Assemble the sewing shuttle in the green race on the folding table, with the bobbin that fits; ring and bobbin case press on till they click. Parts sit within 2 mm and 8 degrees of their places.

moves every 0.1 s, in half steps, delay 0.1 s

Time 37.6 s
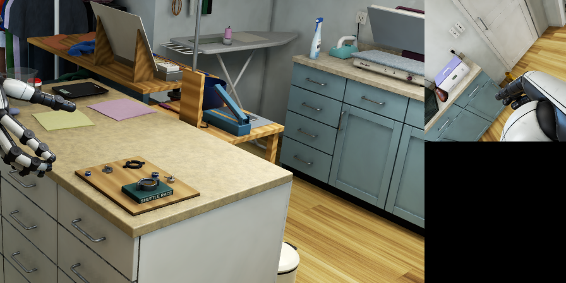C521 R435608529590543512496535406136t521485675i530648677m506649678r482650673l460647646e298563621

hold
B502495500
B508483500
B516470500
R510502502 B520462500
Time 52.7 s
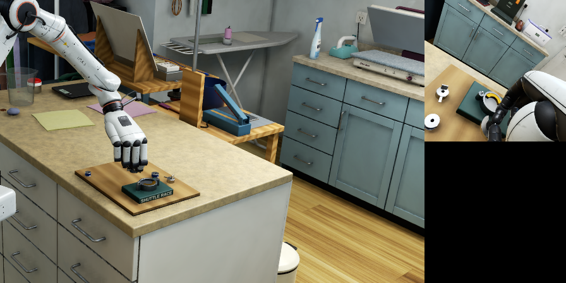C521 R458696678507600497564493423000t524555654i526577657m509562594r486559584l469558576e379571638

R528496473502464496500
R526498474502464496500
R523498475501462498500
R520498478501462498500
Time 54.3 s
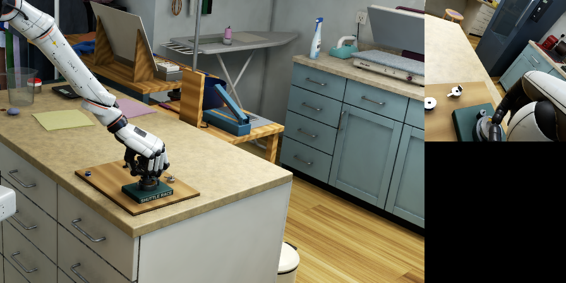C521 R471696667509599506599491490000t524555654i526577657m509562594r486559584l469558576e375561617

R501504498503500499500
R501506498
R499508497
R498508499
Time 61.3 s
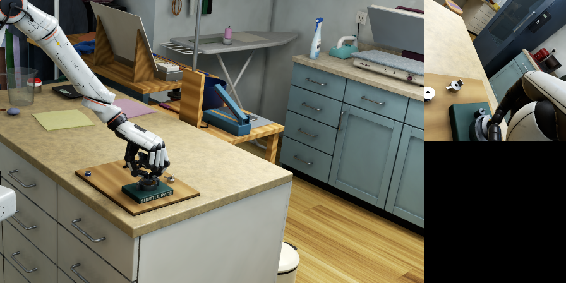C521 R471696666514598485599486496000t525555654i526577657m509562594r486559584l469558576e377563623

R499500497517502507500
R500500496520502508500
R498502495520502508500
R498500495513502505500
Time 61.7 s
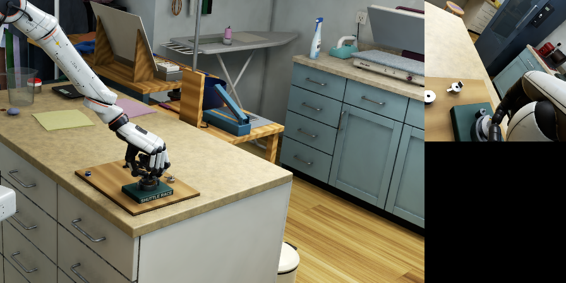C521 R471696667509599495599490493000t525555654i526577657m509562594r486559584l469558576e376562620

hold
hold
hold
R500502500496500500500
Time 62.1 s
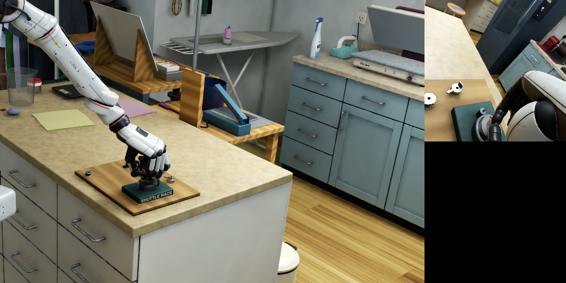C521 R471696666507600500599493492000t525555654i526577657m509562594r486559584l469558576e376562619

R500506500494500500500
R500506500
R498502499
R497502501
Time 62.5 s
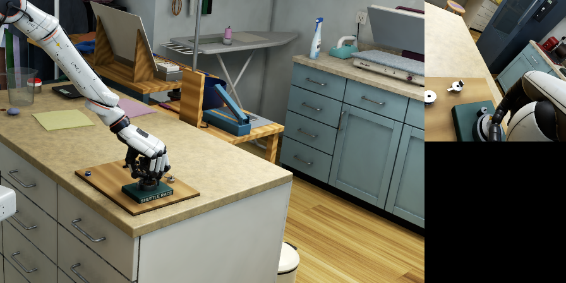C521 R471698666507600498599493492000t525555654i526577657m509562594r486559584l469558576e377562620

hold
R498502499504500502500
R499504497506500502500
R500506496509500504500
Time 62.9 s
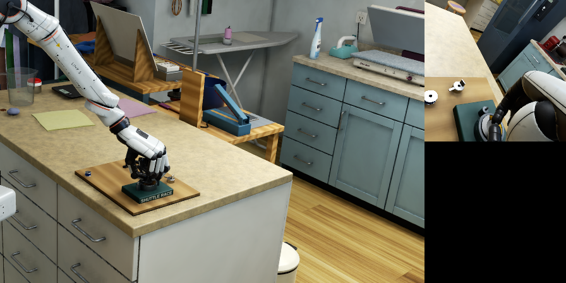C521 R471698667506600499599494492000t525555654i526577657m509562594r486559584l469558576e377563620

R500506496511500505500
R499502497507500503500
hold
hold
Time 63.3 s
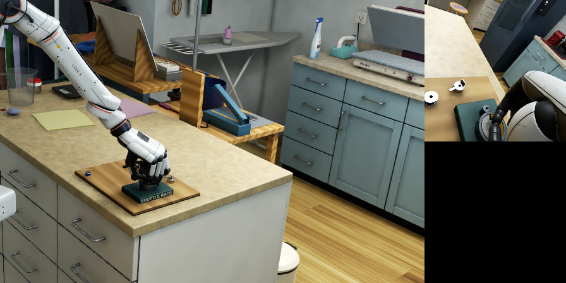C521 R471699667504600505600497492000t525555654i526577657m509562594r486559584l469558576e378562619

Rt501502499i500498499
Rt500501500i500499500
Rt500499500i500501500
Rt500498500
Rt500498500i500502500
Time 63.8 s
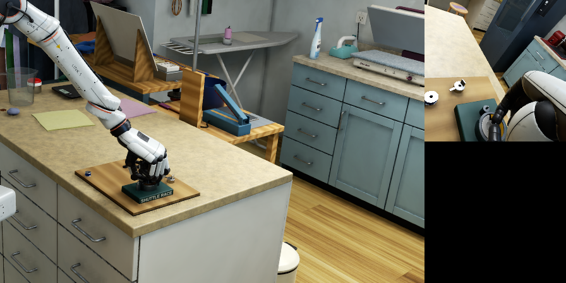C521 R471699667504600505600497492000t525554654i526577657m509562594r486559584l469558576e378562619

R501500498t500497500i499503500
Rt500496500i499505500
Rt500495500i499505500
hold
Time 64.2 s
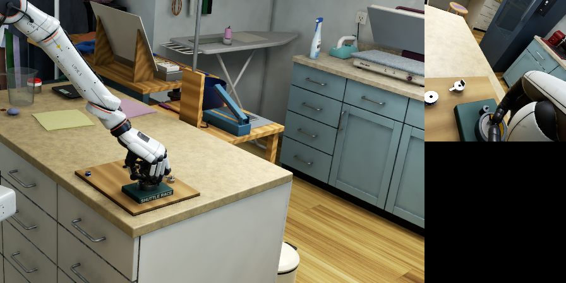C521 R471700667504600505600497492000t525552654i526580656m509562594r486559584l469558576e378562619

Ri499503501
hold
Rt500499501
Ri500501501
hold
Rt500500501
R498498499i500500501
R497484501
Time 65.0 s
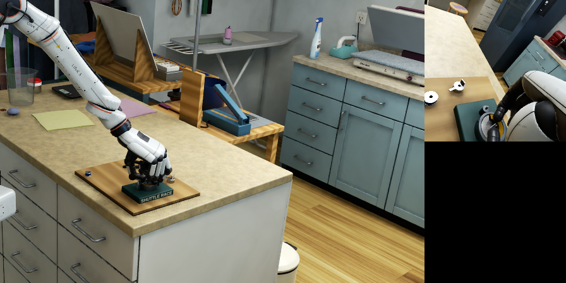C521 R471699667504600505600497492003t525548654i526583657m509562594r486559584l469558576e378562619

R490470503t500497500i499504500m500500503r500499502l500499502
R467472512t500493499i499508499m500499507r500500504l500500504
R439484523m500499508r500501505l500500504
R418494532498502499500t500496500m500500506r500501505l500500504
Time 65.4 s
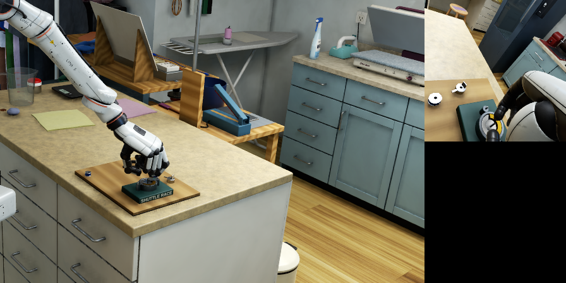C521 R466695669504600505600496492010t525544654i525589657m509562599r486558587l469557579e374561617

R410498535496502498500r500500503
R408500536496502498500m500500503r500499502l500500502
R408500536497502501500r500499502l501499502
R406502535497502501500
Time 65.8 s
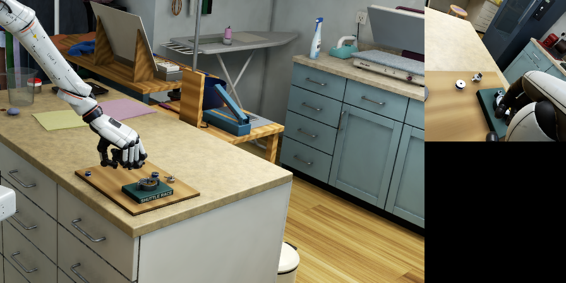C521 R447694676507600503599494490014t524541655i525592656m509561605r486558591l469557582e365558617

R408502534r500499502
R416502533499502502500l501499501
R425504530497502503500
R441512523497502503500
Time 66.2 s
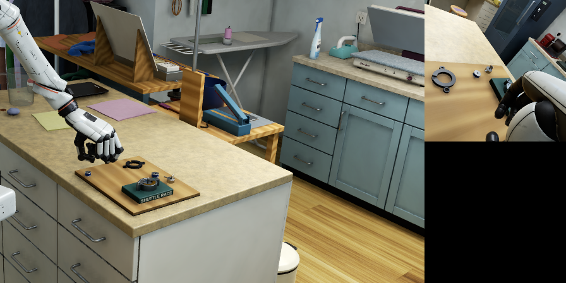C521 R428694683508600501599492488014t525541655i525592656m509561605r486557594l470556584e359558618

R455520516
R473526508499500502500
R490524504
R497514501
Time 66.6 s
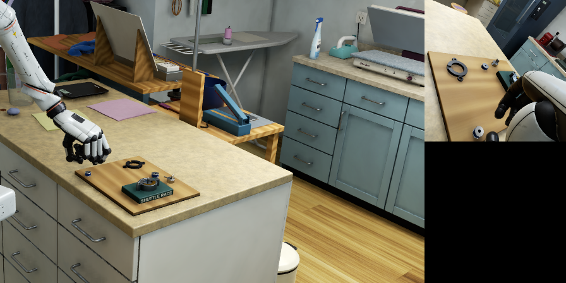C521 R419699687508600500599492487014t525541655i525592656m509561605r486557594l470555584e358559623

hold
hold
R501508503
R501520507
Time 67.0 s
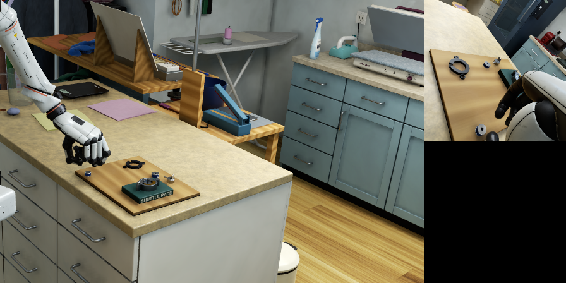C521 R419700687507600500599493487014t525541655i525592656m509561605r486557594l470555584e358559624

R503524508
R503520508
R500518504
R499514502
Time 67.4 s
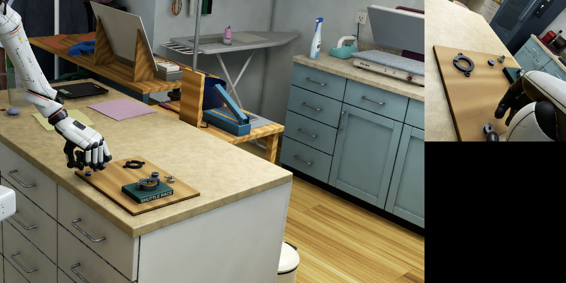C521 R420705689507600500599493487014t525541655i525592656m509561605r486557594l470555584e360561629

R501510498
R501506498
hold
hold
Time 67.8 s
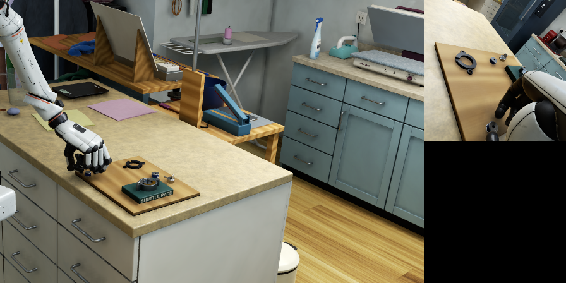C521 R420707689507600500599493487014t525541655i525592656m509561605r486557594l470555584e361562632

hold
Rt500505500i501495500
hold
Ri500495500
Rt500502500i500495500
Rt500502500i500495500
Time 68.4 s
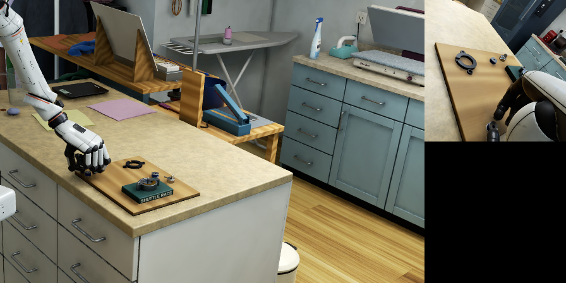C521 R420707689507600500599493487007t525546655i525587656m509561605r486557594l470555584e361562632

Rt500502500i501495500
Rt500503500i501495500
Rt500504500i500499500
Rt500501499i500498499m500501499
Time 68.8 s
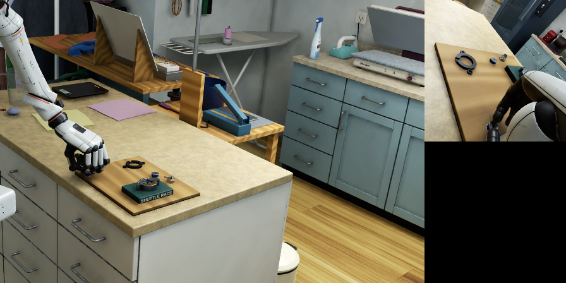C521 R420707689507600500599493487003t525548655i526582657m509561605r486557594l470555584e361562632

Rt500502498i500497498m500500496r500500496l500501497
Rm500499495l501500496
R501496498t500503499i500496499m500500495r500500496l501501496
R501490498i501496499m500500495r500500496l501501496
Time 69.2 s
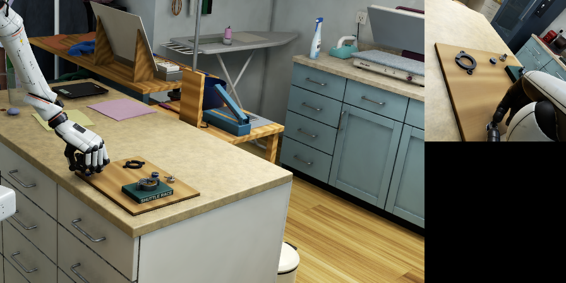C521 R420707689507600500599493487003t524548654i526582657m509561602r486557591l470556582e361562632

R501486498m500500496r500500496
R499488497m500500496r500501496l500501497
hold
hold
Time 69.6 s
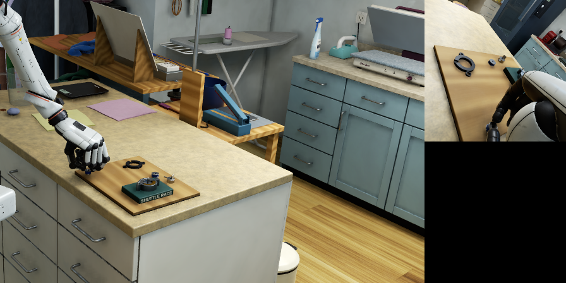C521 R420705689507600500599493487003t524548655i526582657m509561596r486557586l470557578e360562630

R500500500m500501499r499502498l500500499
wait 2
R503482497
R509464495500502500500
R527454487500504500500
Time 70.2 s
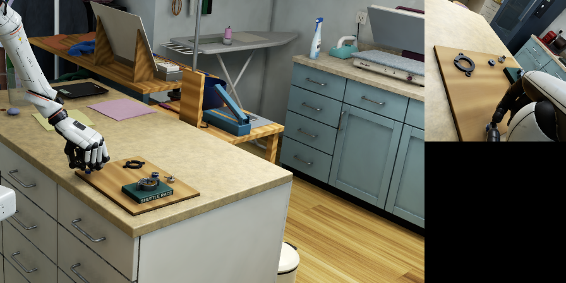C521 R420704689507600500599493487003t524548655i526581657m509562594r485559584l469558576e360561629

R546454478500504500500
R568464470500504500500
R582474462500506500500
R590484459498506499500
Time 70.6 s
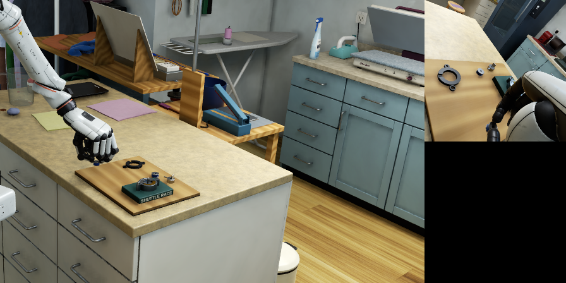C521 R429695685507600500599493485003t524548655i526581657m509563594r485559584l469558576e360559621

R590490459499506497500
R587496460500506496500
R586500459500506496500
R582500462500508496500
